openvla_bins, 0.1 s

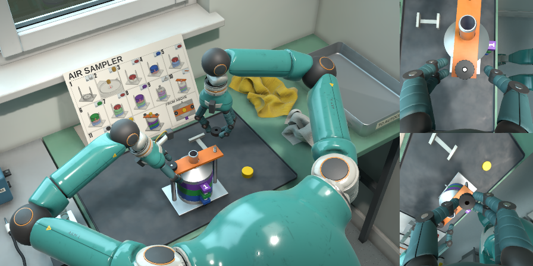R 45 -10 1434, 2 71 70, 96 18 -21, 23, tips 0 -21 145, 12 19 147, -12 20 146. L -78 102 1425, 44 43 78, 50 60 -62, 66, tips 0 42 145, 12 -41 147, -12 -41 146. Base. Camera 1222, -1 -72 -70

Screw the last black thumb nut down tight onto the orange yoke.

127 131 127 127 127 126 17 128 128 128 128 128 128 128 128 128 128 128 128 128 128 128 135 128 128 128 128 128 128 128 128 128 128 128 128
